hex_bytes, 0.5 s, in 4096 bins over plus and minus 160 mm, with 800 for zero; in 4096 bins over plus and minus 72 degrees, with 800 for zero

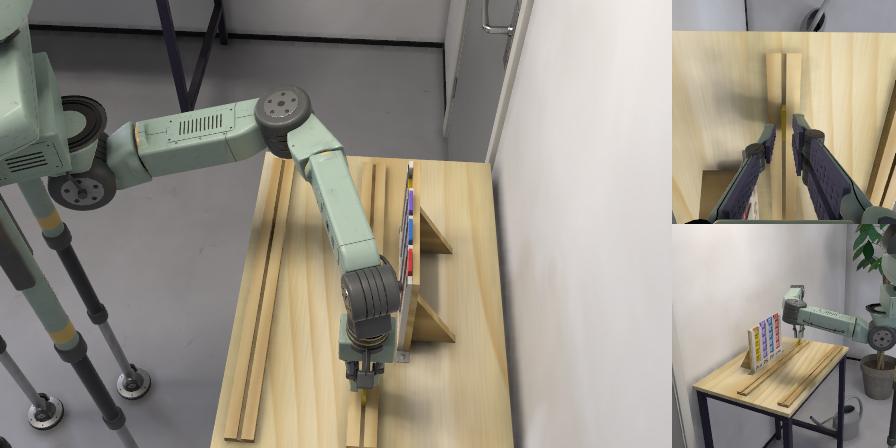R 46 1078 545, 0 100 0, -100 0 7, 20. Base. Camera 1156, 0 78 63, 100 0 0

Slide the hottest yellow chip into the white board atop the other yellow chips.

80380292D800800800D55800800800
